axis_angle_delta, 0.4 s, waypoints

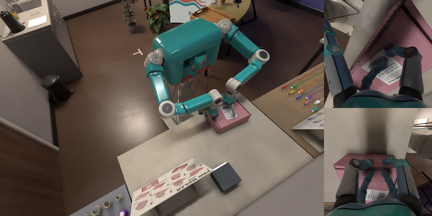R 404 -84 89, 1 1 -100, -64 77 0, 30, tips 0 -21 123, 22 0 123, 0 22 124, -22 0 123. L 400 69 83, 4 0 -100, 26 96 1, 2, tips 0 31 115, 100 0 105, 0 15 95, -97 0 107. Base. Camera 765 -564 1035, -53 21 -82, 51 85 -11

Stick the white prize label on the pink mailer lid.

right position: -0.1 -0.1 -0.9; rotation: -0.60 0.61 0.51 0.9; gripper: 3.1; thumb: 0.0 0.0 0.0; index: 0.0 0.0 0.0; middle: 0.0 0.1 0.0; ring: -1.9 0.0 0.5
left position: 0.0 -0.4 0.3; rotation: -0.86 0.18 -0.48 0.5; gripper: 0.0; thumb: 0.0 -0.8 -0.3; index: 0.0 0.0 0.0; middle: 0.0 0.0 0.0; ring: -0.1 0.0 -0.1
base: 0.0 0.0 0.0
